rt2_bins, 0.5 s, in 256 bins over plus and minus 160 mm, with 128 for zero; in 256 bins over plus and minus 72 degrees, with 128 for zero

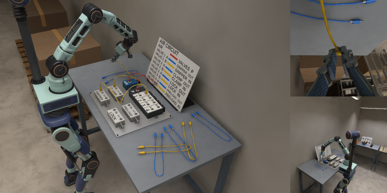R 466 219 138, -29 54 -79, -88 -48 -1, 13. Base. Camera -188 -1448 1161, 38 70 -61, 88 -48 1

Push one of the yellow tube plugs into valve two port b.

0 132 39 168 94 108 177 255 128 128 128
